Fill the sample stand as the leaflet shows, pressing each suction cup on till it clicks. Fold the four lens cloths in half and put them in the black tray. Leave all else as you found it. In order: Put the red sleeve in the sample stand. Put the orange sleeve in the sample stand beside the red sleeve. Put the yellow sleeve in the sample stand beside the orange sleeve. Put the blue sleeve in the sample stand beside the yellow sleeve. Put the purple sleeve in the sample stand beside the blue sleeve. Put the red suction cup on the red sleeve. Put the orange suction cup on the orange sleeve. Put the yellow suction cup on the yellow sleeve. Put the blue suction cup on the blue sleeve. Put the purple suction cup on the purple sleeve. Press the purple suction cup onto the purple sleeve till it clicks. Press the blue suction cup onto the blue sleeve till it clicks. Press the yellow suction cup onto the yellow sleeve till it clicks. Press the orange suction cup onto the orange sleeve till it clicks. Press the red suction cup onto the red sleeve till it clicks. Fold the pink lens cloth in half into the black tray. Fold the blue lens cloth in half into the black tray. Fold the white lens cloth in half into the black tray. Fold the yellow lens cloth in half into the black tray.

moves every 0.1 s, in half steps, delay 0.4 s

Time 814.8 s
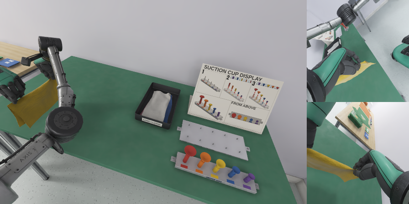C542 R386609407504599514410497544000t514534625i522547625m504548625r488547621l472549609e440594324 L371609361500600499405500530000t517447620i521433624m504456624r487446622l472444609e282579326

hold
hold
hold
hold
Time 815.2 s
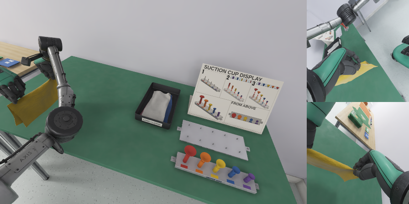C542 R386609407504599514410498544000t514534625i522547625m504548625r488547621l472549609e440594324 L371609361500600499405500530000t517447620i521433624m504456624r487446622l472444609e282579326

hold
hold
hold
hold
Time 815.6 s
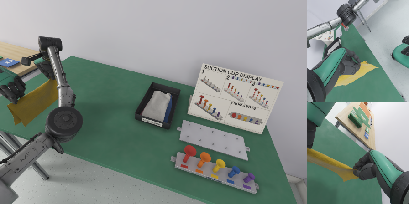C542 R386609407504599514410498544000t514534625i522547625m504548625r488547621l472549609e440594324 L371609361500600499405500530000t517447620i521433624m504456624r487446622l472444609e282579326

hold
hold
hold
hold
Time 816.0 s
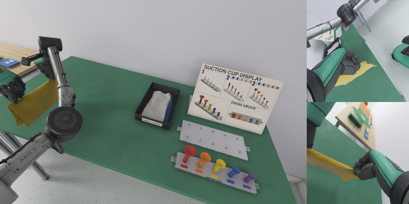C542 R386609407504599514410498544000t514534625i522547625m504548625r488547621l472549609e440594324 L371609361500600499405500530000t517447620i521433624m504456624r487446622l472444609e282579326

hold
hold
hold
hold
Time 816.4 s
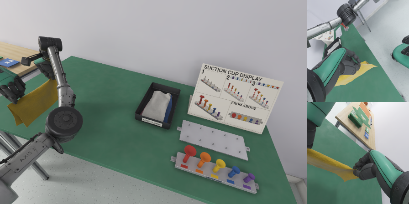C542 R386609407504599514410498544000t514534625i522547625m504548625r488547621l472549609e440594324 L371609361500600499405500530000t517447620i521433624m504456624r487446622l472444609e282579326

hold
hold
hold
hold
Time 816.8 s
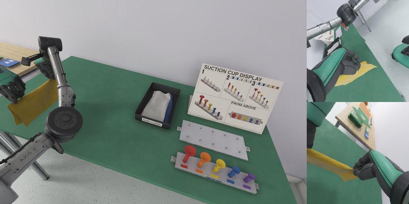C542 R386609407504599514410498544000t514534625i522547625m504548625r488547621l472549609e440594324 L371609361500600499405500530000t517447620i521433624m504456624r487446622l472444609e282579326

B501497500
B503490500
B507481500
B510472500
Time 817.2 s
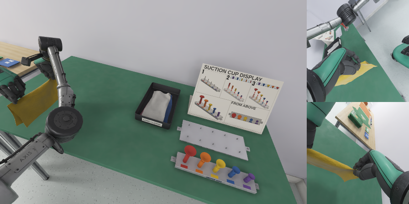C542 R386609407504599514410498544000t514534625i522547625m504548625r488547621l472549609e440594324 L371609361500600499405500530000t517447620i521433624m504456624r487446622l472444609e282579326

B513464500
B515457499
B518450499
B519444500
